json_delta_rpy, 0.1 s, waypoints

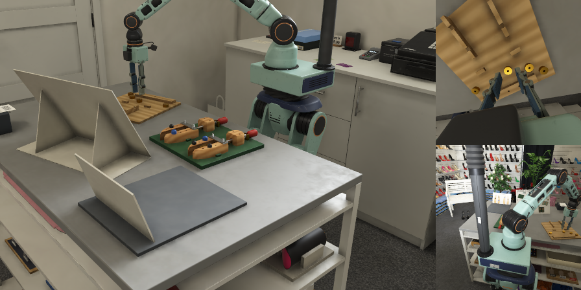R 458 -411 70, 0 1 -100, 5 -100 -1, 38. Base. Camera 1462 1218 638, -61 -68 -40, -75 66 1

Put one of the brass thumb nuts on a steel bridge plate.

{"arm": {"position": {"x": -0.2, "y": 0.2, "z": -16.9}, "rotation": {"roll": 0.3, "pitch": 0.0, "yaw": 0.9}}, "base": {"forward": 0.0, "left": -0.6, "turn_left": 0.0}}
